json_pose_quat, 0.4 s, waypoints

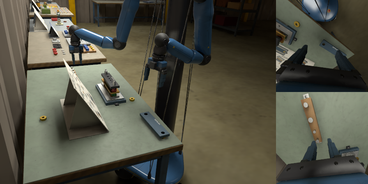R 266 -558 136, 2 6 -100, -85 53 2, 38. L 294 115 201, 11 -5 -99, 6 100 -5, 94. Base. Camera 1257 710 691, -73 -52 -44, -60 79 5
{"right": {"position": [0.266, -0.558, 0.136], "rotation": [0.021, -0.483, 0.875, 0.022], "gripper": 0.038}, "left": {"position": [0.294, 0.115, 0.201], "rotation": [0.057, 0.030, 0.998, -0.025], "gripper": 0.094}, "base": [0.000, 0.000, 0.000]}

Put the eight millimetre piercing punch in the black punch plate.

{"right": {"position": [0.227, -0.677, 0.099], "rotation": [0.001, -0.477, 0.879, -0.001], "gripper": 0.037}, "left": {"position": [0.294, 0.114, 0.201]}}
